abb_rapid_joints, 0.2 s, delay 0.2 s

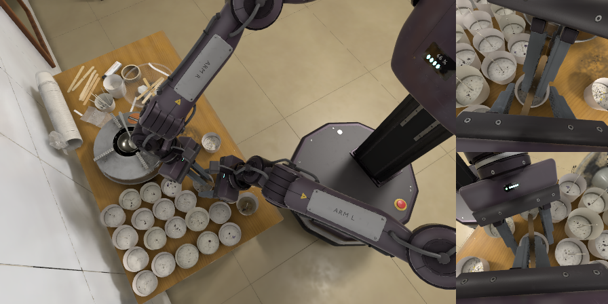R joints 86 16 -141 41 -34 68 -163, 573 -177 63, -32 49 -81, 84 55 0, 9. L joints 60 3 -96 64 -22 -30 -94, 569 -171 34, 51 -44 -74, -65 -76 0, 57. Torso joints 589. Camera 643 81 849, -20 -34 -92, -86 51 -1
T_ROB_R: MoveAbsJ [85.7,16.4,-141.4,41.4,-34.1,67.9,-162.9], vmax, fine, tool0;
T_ROB_R: g_MoveTo 8.8;
T_ROB_L: MoveAbsJ [59.6,2.7,-95.6,64.4,-22.2,-29.5,-94.5], vmax, fine, tool0;
T_ROB_L: g_MoveTo 56.6;
Set_torso [588.6];

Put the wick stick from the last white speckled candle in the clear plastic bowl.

T_ROB_R: MoveAbsJ [87.3,17.1,-141.3,43.3,-34.8,67.8,-162.9], vmax, fine, tool0;
T_ROB_R: g_MoveTo 0.3;
T_ROB_L: g_MoveTo 54.2;
